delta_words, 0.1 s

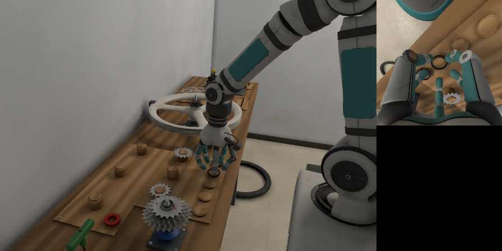R 97 512 762, 0 100 0, -93 0 37, 51, tips 0 -34 147, 32 -11 147, 20 27 147, -19 27 147, -32 -11 147. Camera 553, 1 44 90, 100 -2 0

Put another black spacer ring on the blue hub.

R down 5 near 1 tipaway 0 open 1t500500500i500500499m500500500r500500500l500500500
